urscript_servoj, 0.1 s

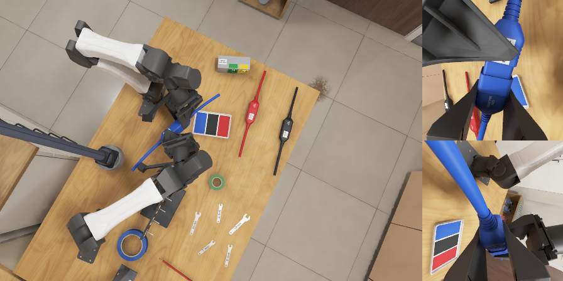R joints 53 28 75 43 37 26, 216 152 1055, -43 75 -50, -47 29 83, 27. L joints -2 -41 127 65 67 68, 242 202 1053, 45 -37 -81, -76 32 -57, 38. Camera 402 66 1916, -5 14 -99, 94 35 0
servoj([0.9252, 0.4883, 1.3086, 0.7469, 0.6541, 0.4473]) # right
rq_move(162) # right
servoj([-0.0316, -0.7071, 2.2210, 1.1265, 1.1712, 1.1909]) # left
rq_move(127) # left

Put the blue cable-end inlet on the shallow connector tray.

servoj([0.9252, 0.4944, 1.3000, 0.7469, 0.6546, 0.4461]) # right
rq_move(196) # right
servoj([-0.0315, -0.7061, 2.2206, 1.1263, 1.1711, 1.1949]) # left
rq_move(161) # left
